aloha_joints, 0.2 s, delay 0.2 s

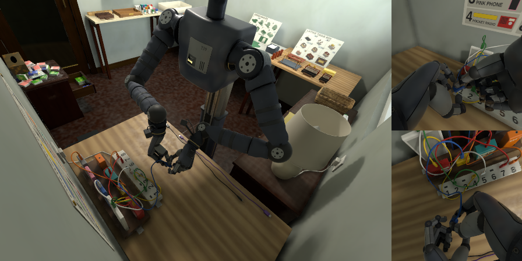R joints 42 5 -71 95 36 -84 132, 418 156 173, -20 72 -66, 56 -47 -68, 0, tips 15 35 124, 16 54 126, 7 45 63, -10 43 56, -22 41 51. L joints 19 51 -78 125 -33 -78 148, 415 164 153, 55 -41 -72, -69 -71 -12, 17, tips 17 -24 106, 17 -70 108, 7 -43 73, -10 -40 64, -22 -39 56. Torso joints 886. Base. Camera 708 497 856, -56 -42 -72, -69 71 12
[0.324, 0.887, -1.362, 2.190, -0.575, -1.365, 2.574, 0.18, 0.017, -0.024, 0.106, 0.017, -0.070, 0.108, 0.007, -0.043, 0.073, -0.010, -0.040, 0.064, -0.022, -0.039, 0.056, 0.737, 0.090, -1.239, 1.655, 0.635, -1.458, 2.302, 0.00, 0.015, 0.035, 0.124, 0.016, 0.054, 0.126, 0.007, 0.045, 0.063, -0.010, 0.043, 0.056, -0.022, 0.041, 0.051, 0.886, 0.000, 0.000, 0.000]

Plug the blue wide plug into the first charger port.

[0.315, 0.927, -1.387, 2.192, -0.601, -1.347, 2.620, 0.18, 0.016, -0.024, 0.106, 0.017, -0.070, 0.108, 0.007, -0.044, 0.074, -0.010, -0.040, 0.066, -0.021, -0.039, 0.059, 0.751, 0.115, -1.230, 1.673, 0.642, -1.463, 2.281, 0.00, 0.016, 0.046, 0.121, 0.018, 0.042, 0.122, 0.007, 0.045, 0.063, -0.010, 0.043, 0.056, -0.021, 0.041, 0.052, 0.886, 0.000, 0.000, 0.000]
